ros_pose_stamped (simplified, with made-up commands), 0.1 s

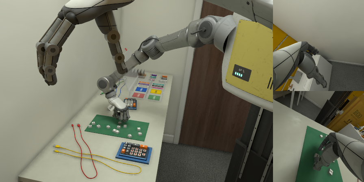R 277 -622 23, 1 -1 -100, -47 88 -1, 15, tips 16 28 122, 17 73 124, 7 47 80, -11 44 71. L 674 35 576, 0 0 -100, -100 0 0, 104, tips 9 10 133, 25 -112 135, 6 -113 135, -11 -113 131. Base. Camera 784 388 697, -47 -79 -39, -87 48 7
right_pose: {position: {x: 0.2774, y: -0.6225, z: 0.0234}, orientation: {x: -0.241, y: 0.971, z: -0.006, w: 0.003}}
right_gripper: {position: 0.0155}
right_thumb: {thumb_x: 0.0160, thumb_y: 0.0284, thumb_z: 0.1223}
right_index: {index_x: 0.0174, index_y: 0.0729, index_z: 0.1240}
right_middle: {middle_x: 0.0071, middle_y: 0.0474, middle_z: 0.0803}
right_ring: {ring_x: -0.0109, ring_y: 0.0437, ring_z: 0.0712}
left_pose: {position: {x: 0.6742, y: 0.0353, z: 0.5764}, orientation: {x: 0.707, y: -0.707, z: -0.002, w: 0.000}}
left_gripper: {position: 0.1037}
left_thumb: {thumb_x: 0.0088, thumb_y: 0.0099, thumb_z: 0.1331}
left_index: {index_x: 0.0249, index_y: -0.1124, index_z: 0.1349}
left_middle: {middle_x: 0.0065, middle_y: -0.1126, middle_z: 0.1353}
left_ring: {ring_x: -0.0113, ring_y: -0.1132, ring_z: 0.1313}
base: {forward: 0.0000, left: 0.0000, turn_left: 0.000}

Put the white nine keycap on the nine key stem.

right_pose: {position: {x: 0.2777, y: -0.6223, z: 0.0190}, orientation: {x: -0.237, y: 0.972, z: -0.009, w: 0.000}}
right_gripper: {position: 0.0118}
right_thumb: {thumb_x: 0.0170, thumb_y: 0.0325, thumb_z: 0.1223}
right_index: {index_x: 0.0184, index_y: 0.0689, index_z: 0.1239}
right_middle: {middle_x: 0.0070, middle_y: 0.0474, middle_z: 0.0804}
right_ring: {ring_x: -0.0109, ring_y: 0.0437, ring_z: 0.0709}
left_pose: {position: {x: 0.6742, y: 0.0354, z: 0.5763}, orientation: {x: 0.707, y: -0.707, z: -0.002, w: 0.000}}
base: {forward: 0.0001, left: 0.0000, turn_left: 0.000}
